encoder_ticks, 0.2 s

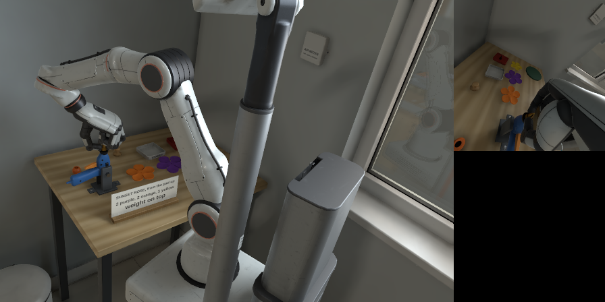R joints -4 26 90 -64 109 101, 576 -85 154, 0 -2 -100, -58 -82 1, 1, tips 24 50 154, 26 81 156, 9 64 89, -14 60 80, -31 60 72. Torso joints 447. Base. Camera -293 641 859, 42 -75 -50, -81 -56 16
2003,2340,3076,1324,3285,3201,1,24,50,154,26,81,156,9,64,89,-14,60,80,-31,60,72,447,0,0,2048

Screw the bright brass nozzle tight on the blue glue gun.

2049,2432,2935,1337,3492,3278,0,26,64,147,28,69,149,9,63,89,-14,60,80,-31,59,72,447,0,0,2048
